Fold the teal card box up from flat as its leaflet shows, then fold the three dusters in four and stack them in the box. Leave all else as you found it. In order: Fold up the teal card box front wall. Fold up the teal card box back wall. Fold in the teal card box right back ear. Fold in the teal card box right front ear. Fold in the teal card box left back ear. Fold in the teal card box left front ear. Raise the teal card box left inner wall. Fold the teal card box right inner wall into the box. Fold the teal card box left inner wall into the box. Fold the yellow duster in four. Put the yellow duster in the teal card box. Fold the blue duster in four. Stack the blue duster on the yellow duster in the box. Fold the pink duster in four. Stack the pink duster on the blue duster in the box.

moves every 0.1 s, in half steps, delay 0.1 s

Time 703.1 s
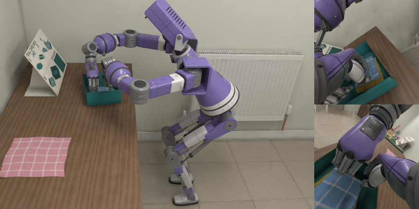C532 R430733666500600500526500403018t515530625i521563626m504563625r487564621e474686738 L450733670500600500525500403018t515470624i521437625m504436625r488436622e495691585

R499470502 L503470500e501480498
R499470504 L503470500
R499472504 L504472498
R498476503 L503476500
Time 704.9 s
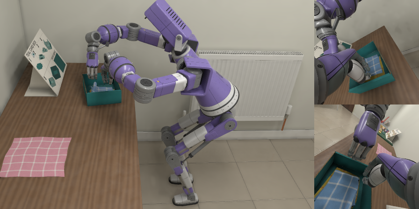C532 R428721676500600500499500400001t516542622i521555624m504560625r487560621e478679751 L451721658500600500544500410001t516458622i521444624m504440625r488440622e503684576

R497494530500532500500t499492502i500504501m500500501 L493492460500476500500t499508503i500497502m500500501e526486475
R497496528500532500500 L492494464500476500500i500498501e519496482
R498496523500532500500 L491498468500476500500e516496485
R498496519499532502500t500498501 L488496476499476502500i500499500e515492486
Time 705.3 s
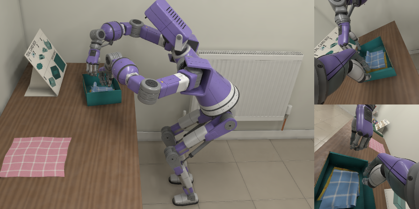C532 R428720681500600500479500402009t515535624i521559625m504560626r487560621e481677757 L450720651500600500557500418009t515465624i521441625m504440625r488440622e506683572

R499496514498532503500 L487496480500476503500t500501500
R499500512498532503500 L488500483502474504500
R496500509496530505500 L484500485502474507500
R492500507495530506500 L481500486502474507500
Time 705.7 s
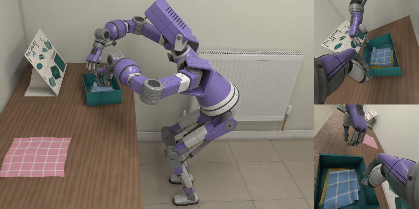C532 R427720684498600499457498410010t515534624i521559625m504560626r487560621e485674763 L447720647497600501571502430011t515466625i521441625m504440626r488440622e509682570

R490500507495530506500e515480514 L480500487502474507500
R487500508495532506500 L475500486502474507500
R485500506495532506500 L472502487504474508500
R482500507495532506500 L468502489504474508500
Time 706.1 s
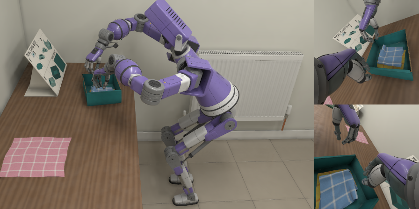C532 R425720686493600496438493422010t515534624i521559625m504560626r487560621e487670766 L442720644492600502583507445011t515466624i521441625m504440626r488440622e510682569

R481502506495532506500 L467502488502472507500
R478502503495530506500 L464502488502472507500
R478502503495530506500 L463502490501474508500
R473502502495532506500e495488486 L458502489501474508500e485496514
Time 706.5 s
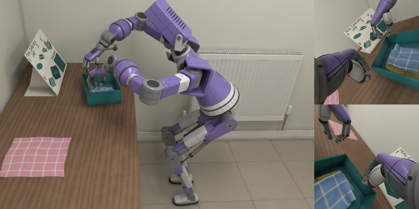C532 R420720687487599495421486441010t515534624i521559625m504560626r487560621e488668765 L433720641486599502593514465011t515466624i521441625m504440626r488440622e508683571

R473502502495532506500e493488482 L457504490502474507500
R472502501495532506500 L454502491504474508500
R470504500495532506500 L453506490502474507500
R468506499495530506500 L452504491501474508500
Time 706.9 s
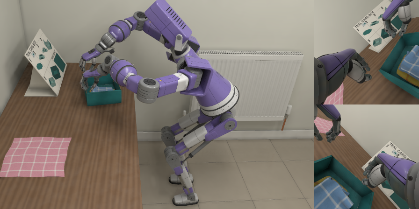C532 R413721687481598495410481461010t515534624i521559625m504560626r487560621e486666761 L424721639481598501597519483011t515466624i521441625m504440626r488440622e504683575

R466506499495532506500 L448506493501472508500
R466506499495532506500 L445506494502472507500
R465506496495530506500e484502465 L446506495502474507500e475500534
R472504497496524505500 L456504495502480507500
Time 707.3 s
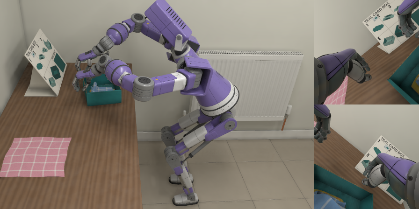C532 R406722687476597496405476482010t515534624i521559625m504560626r487560621e483667755 L413722638477597498597523502011t515466624i521441625m504440626r488440622e498684582

R480504497499518504500 L466502495501484506500
R488502499500510503500 L484502498
L494502501
hold
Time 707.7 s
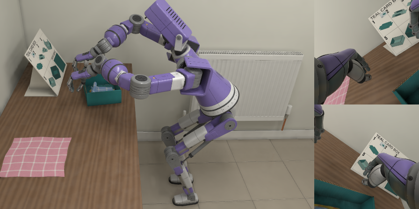C532 R403722687474597498404474491010t515534624i521559625m504560626r487560621e481668752 L408722637475597497596526509011t515466624i521441625m504440626r488440622e496684585

L500500500
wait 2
B500501500
B500503500
B500505500
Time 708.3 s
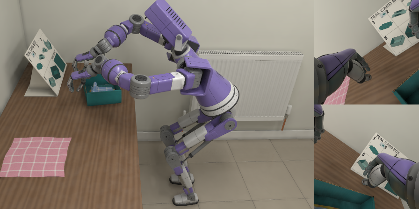C532 R403722686474597498404474491010t515534624i521559625m504560626r487560621e481668751 L408722637474597497596526509011t515466624i521441625m504440626r488440622e496684584

R501500498 B499508500
B499512500
B499515500
B499517500
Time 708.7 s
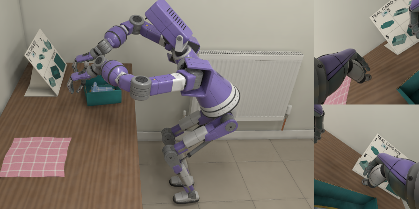C532 R404722682474597498404474491010t515534624i521559625m504560626r487560621e482668747 L409722632474597497596526509011t515466624i521441625m504440626r488440622e497684580

B499519500
B499522500
B499525500
B498528500
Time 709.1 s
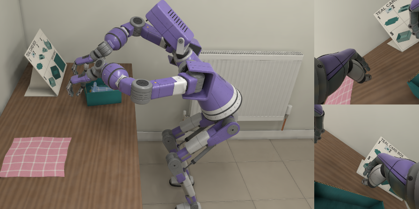C532 R405722673474597498404474491010t515534624i521559625m504560626r487560621e483668738 L410722623474597497596526509011t515466624i521441625m504440626r488440622e498684571

B498529500
B498531500
B498532500
B498534500
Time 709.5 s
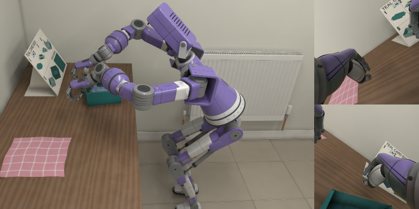C532 R407722662474597498404474491010t515534624i521559625m504560626r487560621e485668728 L412722612474597497596526509011t515466624i521441625m504440626r488440622e500684561

B498536500
B498538499
B498539499
B498540500
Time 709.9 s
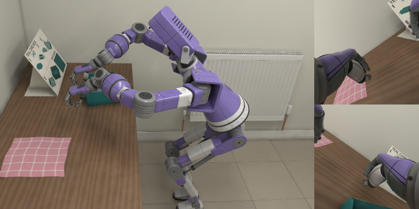C532 R410722645474597498404474491010t515534624i521559625m504560626r487560621e488668710 L415722595474597497596526509011t515466624i521441625m504440626r488440622e502684543

B497541500
B497542500
B497541500
B498542500
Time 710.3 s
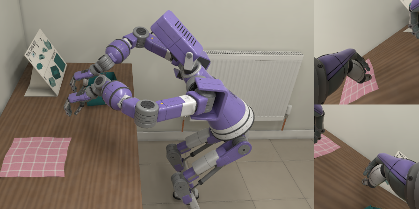C532 R412722630474597498404474491010t515534624i521559625m504560626r487560621e490668697 L417722580474597497596526509011t515466624i521441625m504440626r488440622e504684530

B498541500
B498540500
B498539500
B498539500
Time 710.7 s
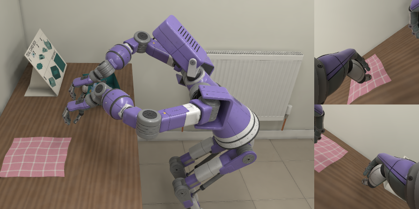C532 R415722612474597498404474491010t515534624i521559625m504560626r487560621e493668680 L420722563474597497596526509011t515466624i521441625m504440626r488440622e507684512

B497538500
B497537500
B498535500
B498534499
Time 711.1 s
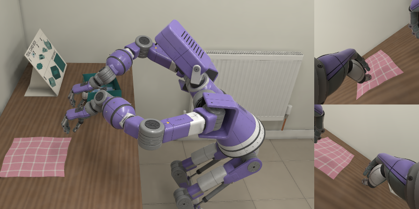C532 R418722596474597498404474491010t515534624i521559625m504560626r487560621e495668664 L422722547474597497596526509011t515466624i521441625m504440626r488440622e510684496

B498533499
B498531500
B499528500
B499525500
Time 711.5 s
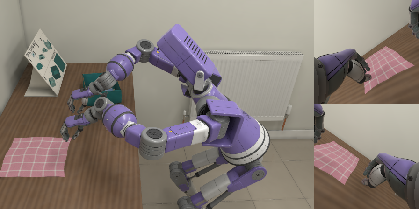C532 R420722583474597498404474491010t515534624i521559625m504560626r487560621e497668650 L424722534474597497596526509011t515466624i521441625m504440626r488440622e512684483

B499524500
B498521500
B498519500
B499516500
